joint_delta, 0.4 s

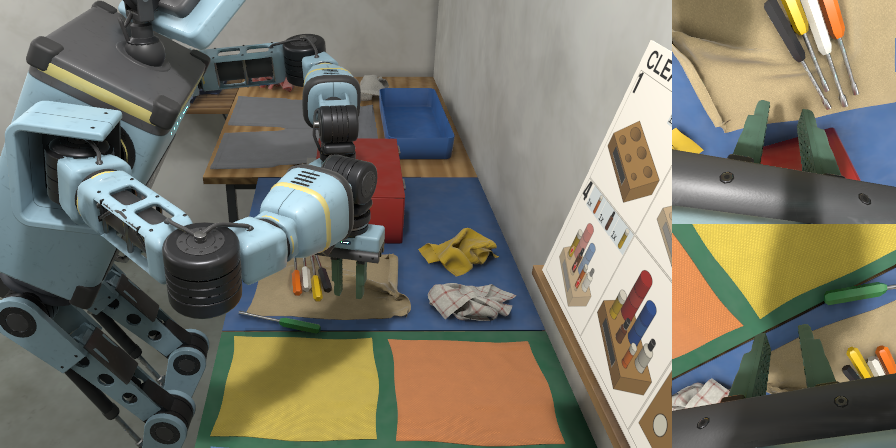R joints 110 51 -82 109 -95 93 -17, 492 -250 110, 1 -1 -100, -96 27 -1, 28. L joints 125 11 -99 93 -84 82 -42, 471 -14 116, -1 0 -100, -83 55 0, 28. Torso joints 384. Base. Camera 473 -1208 769, 0 87 -48, 100 0 0

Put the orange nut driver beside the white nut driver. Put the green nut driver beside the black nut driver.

R509526484549507493696500 L507503500540505496634500 B500500500
